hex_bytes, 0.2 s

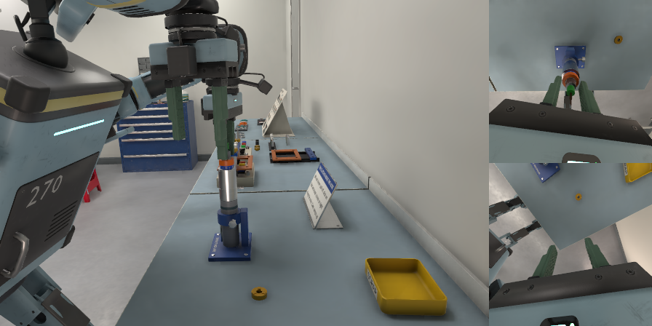R -68 79 504, 0 100 -1, 95 0 -32, 54. L -46 162 741, -1 100 0, -28 -1 -96, 34. Base. Camera 386, -1 25 97, 100 4 0

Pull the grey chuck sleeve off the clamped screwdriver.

8008008008047FF932827800800800800800800B0A800800800
